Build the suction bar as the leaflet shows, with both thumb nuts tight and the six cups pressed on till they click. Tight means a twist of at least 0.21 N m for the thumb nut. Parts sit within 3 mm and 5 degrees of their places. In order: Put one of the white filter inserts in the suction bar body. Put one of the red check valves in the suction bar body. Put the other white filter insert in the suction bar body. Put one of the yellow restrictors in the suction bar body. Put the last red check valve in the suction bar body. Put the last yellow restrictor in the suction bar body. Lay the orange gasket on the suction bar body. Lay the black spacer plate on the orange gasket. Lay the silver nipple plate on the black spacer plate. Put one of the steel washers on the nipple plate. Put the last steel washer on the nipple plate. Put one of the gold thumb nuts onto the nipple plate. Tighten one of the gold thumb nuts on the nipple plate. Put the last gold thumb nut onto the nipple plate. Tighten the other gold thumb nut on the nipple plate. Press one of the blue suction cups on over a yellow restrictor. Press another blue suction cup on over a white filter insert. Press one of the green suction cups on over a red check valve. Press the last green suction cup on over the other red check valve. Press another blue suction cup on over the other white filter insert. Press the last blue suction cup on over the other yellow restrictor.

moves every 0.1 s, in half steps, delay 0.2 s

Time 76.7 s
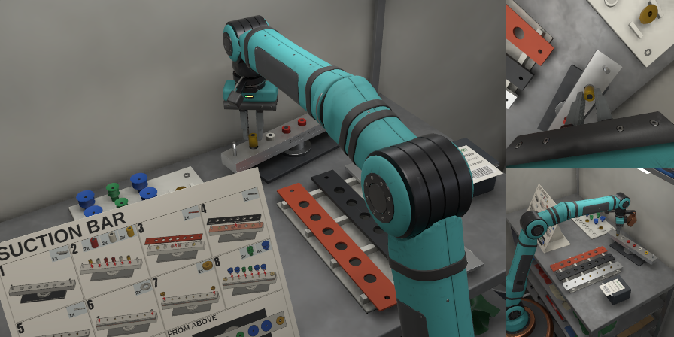C536 R494689541500600500401500513019

R502512498
R500514498
R500512498
R500510498
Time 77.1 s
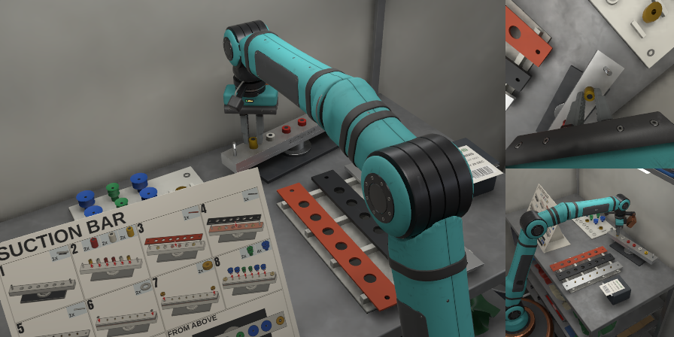C536 R494692541500600500401500513019

hold
hold
R499498496
hold
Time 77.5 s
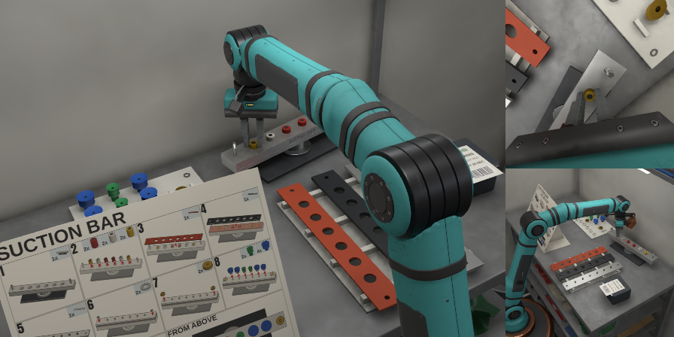C536 R494693541500600500401500513019

hold
R500498498500500500512
hold
hold
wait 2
